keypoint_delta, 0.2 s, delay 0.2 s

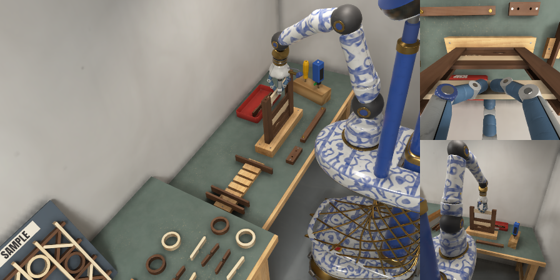R 133 1127 1438, -6 100 5, -90 -3 -43, 9, tips 0 -12 145, 9 4 145, -13 7 147. Base. Camera 1395, -11 69 72, 99 15 0

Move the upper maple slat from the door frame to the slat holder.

R495492493501499508518502516t500504498i493498496m512494494 B500500500
